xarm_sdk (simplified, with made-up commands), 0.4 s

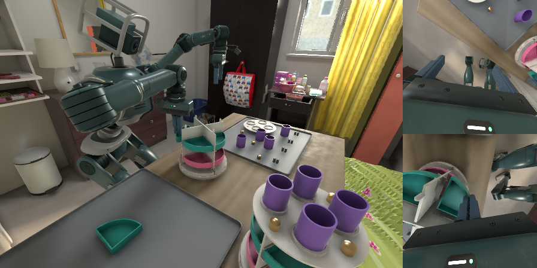R 338 -186 933, 0 0 -100, -98 18 0, 3. L 460 170 1067, 0 0 -100, -12 -99 0, 110. Base. Camera 515 -791 1240, -13 88 -46, 99 15 2
right.set_servo_cartesian([337.7, -186.0, 933.0, 179.9, 0.3, -100.6])
right.set_gripper_position(25)
left.set_servo_cartesian([460.2, 169.9, 1067.2, 179.9, 0.0, -6.9])
left.set_gripper_position(848)
base.move(0.0, 0.0, 0.0)

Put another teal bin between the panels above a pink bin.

right.set_servo_cartesian([340.8, -186.3, 933.3, 180.0, 0.1, -100.1])
right.set_gripper_position(3)
left.set_servo_cartesian([460.3, 170.0, 1066.9, 179.9, 0.0, -6.9])
base.move(0.0, 0.1, 0.0)
